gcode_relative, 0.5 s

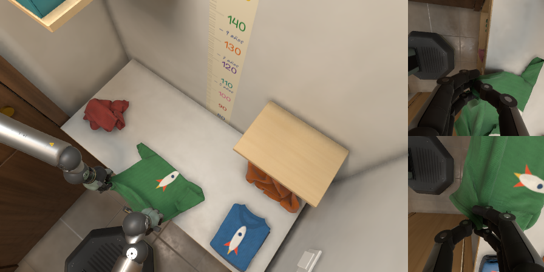R 444 -122 94, 11 0 -99, 97 20 10, 0, tips 0 -4 142, 23 2 144, 0 12 148, -23 1 144. L 443 139 94, 11 -1 -99, 99 0 11, 0, tips 0 4 143, 23 -2 144, 0 -13 148, -23 -3 144. Base. Camera 523 -301 1176, 28 21 -94, 62 -79 1

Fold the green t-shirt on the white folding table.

T1 G91 G1 X62.8 Y0.3 Z69.3 A-0.2 B-7.9 C0.0 S0.0
T2 G91 G1 X61.9 Y0.1 Z69.1 A-0.1 B-8.0 C0.0 S0.0
